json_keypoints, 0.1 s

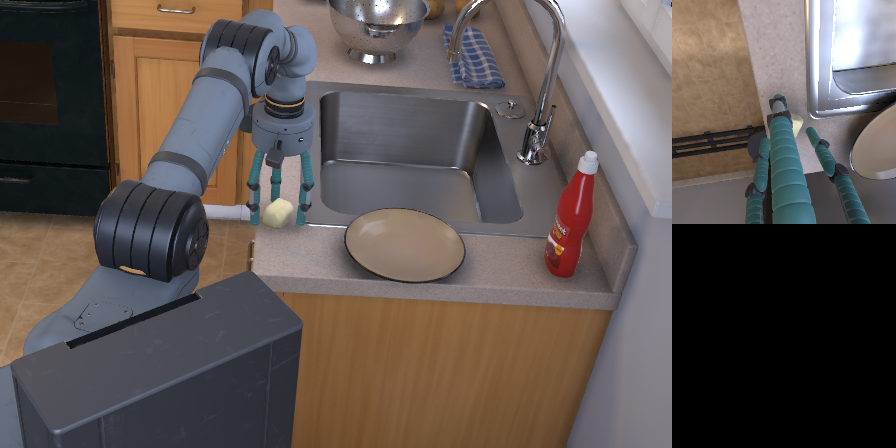R 453 -514 937, 0 0 -100, 0 -100 0, 75. Base. Camera -608 271 1871, 61 -53 -58, -60 -79 9
{"arm": {"points": [453.4, -514.5, 1057.0, 453.0, -466.4, 937.2, 452.9, -561.5, 936.8]}, "base": [0.0, 0.0, 0.000]}

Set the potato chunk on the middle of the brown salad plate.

{"arm": {"points": [453.2, -514.3, 1057.0, 453.0, -482.4, 937.1, 452.9, -545.4, 936.9]}, "base": [0.2, 0.1, 0.000]}
